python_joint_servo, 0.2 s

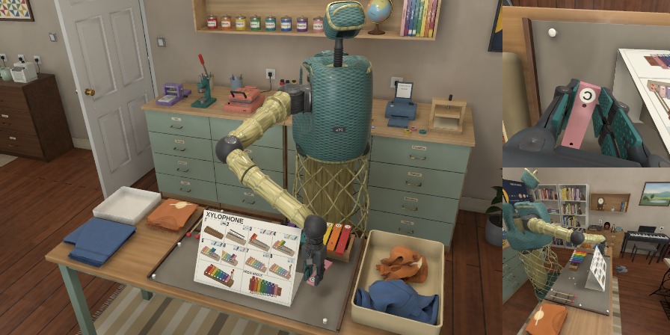R joints 84 34 75 84 87 71 -96, 815 -160 117, 1 0 -100, -55 -83 -1, 32. Torso joints 783. Base. Camera 2045 -275 1266, -87 -7 -48, -5 100 -5
arm.servo_j([1.459, 0.601, 1.307, 1.462, 1.517, 1.241, -1.673])
arm.gripper.move(0.032)
torso.move(0.783)
base.move(0.000, 0.000, 0.000)

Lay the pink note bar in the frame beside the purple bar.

arm.servo_j([1.498, 0.628, 1.316, 1.586, 1.522, 1.279, -1.297])
arm.gripper.move(0.000)
torso.move(0.785)
